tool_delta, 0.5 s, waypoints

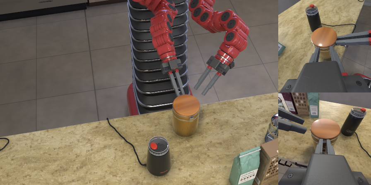R 109 1253 1060, 27 50 -82, -95 0 -31, 10. L 189 1222 1050, -60 61 -52, -66 0 75, 30. Camera 1399, -4 76 65, 100 5 0

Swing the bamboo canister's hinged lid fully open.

R527500491500500500498 L494500507500500499500
